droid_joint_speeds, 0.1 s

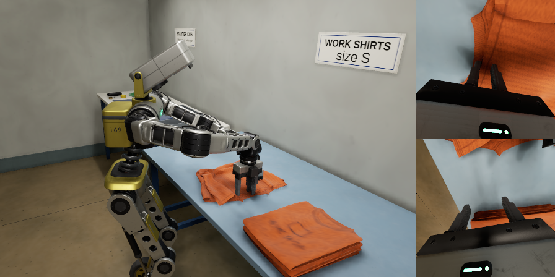R joints 98 49 -109 97 -86 77 -71, 463 -241 119, -1 0 -100, 88 47 -1, 70. L joints 68 -11 -77 39 64 -81 76, 522 -66 16, 2 -4 -100, -46 89 -4, 24. Torso joints 418. Base. Camera 242 -1301 724, 6 94 -34, 100 -5 2

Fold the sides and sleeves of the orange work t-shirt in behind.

[0.00, 0.00, 0.00, 0.00, 0.00, 0.00, 0.00, 0.36, -0.03, 0.13, -0.01, 0.24, -0.02, -0.04, 0.10, 0.81, 0.000, 0.000, 0.000, 0.00]
